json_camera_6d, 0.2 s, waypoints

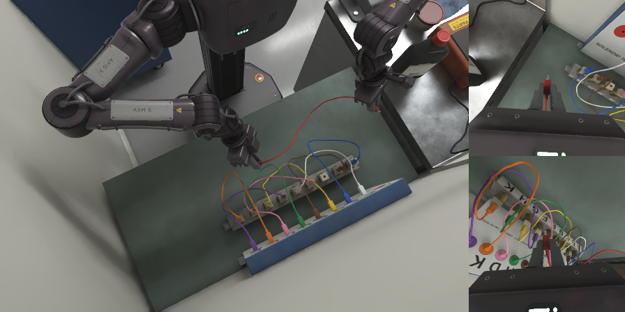R 66 20 981, 47 52 72, 25 -86 45, 12. L 406 -148 981, 34 45 83, -61 77 -17, 12. Base. Camera 1143, 0 -22 -98
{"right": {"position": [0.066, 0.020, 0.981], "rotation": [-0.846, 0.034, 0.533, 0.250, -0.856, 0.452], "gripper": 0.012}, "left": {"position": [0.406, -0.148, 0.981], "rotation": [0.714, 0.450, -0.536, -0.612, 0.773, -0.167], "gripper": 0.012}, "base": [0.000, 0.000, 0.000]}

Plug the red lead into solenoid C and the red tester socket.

{"right": {"position": [0.102, 0.007, 0.981], "rotation": [-0.755, 0.001, 0.655, 0.356, -0.839, 0.412], "gripper": 0.000}, "left": {"position": [0.427, -0.148, 0.976], "rotation": [0.669, 0.501, -0.548, -0.672, 0.723, -0.159], "gripper": 0.000}, "base": [0.000, 0.000, 0.000]}
